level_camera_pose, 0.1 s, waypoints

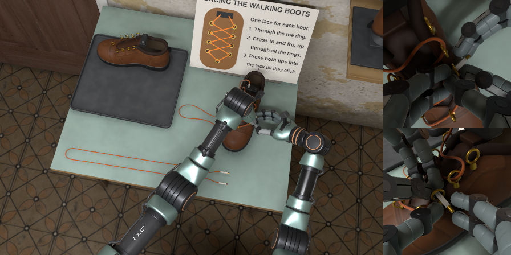R 243 1293 537, -69 46 55, 68 16 72, 8, tips 0 -13 145, 12 12 146, -12 12 147. L 205 1276 541, 25 94 22, 60 3 -80, 0, tips 0 5 146, 12 -4 148, -12 -4 146. Base. Camera 2144, 1 93 36, 100 -1 0
R561823384431546555568516572008t500500500i500500500m500500500 L551819385525594522560503420000t500500500i500500500m500500500 B500500500

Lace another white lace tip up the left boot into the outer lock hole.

R561823384431547555568516572009t500499500m500499500 Lt500491496i500509496m500505498
